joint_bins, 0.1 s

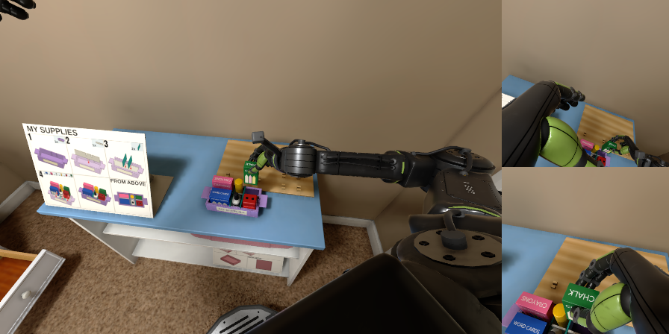R joints 45 66 -63 128 24 -65 117, 478 -223 950, 33 46 -82, 81 -59 -1, 23, tips 15 26 125, 24 64 126, 7 64 126, -10 42 56, -22 42 51. L joints 100 38 -40 96 95 -90 82, 441 81 1391, -12 -77 -62, -99 7 11, 96, tips 15 12 123, 21 -106 124, 4 -106 125, -13 -107 122, -28 -104 102. Torso joints 455. Base. Head -25 48. Camera 94 -34 1422, 60 -29 -75, -43 -90 0

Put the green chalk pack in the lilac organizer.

128 128 128 127 130 129 126 21 128 128 128 128 128 128 128 128 128 128 128 128 128 128 128 128 128 128 128 128 128 128 255 128 128 128 128 128 128 128 128 128 128 128 128 128 128 128 128 128 128 128 128 128
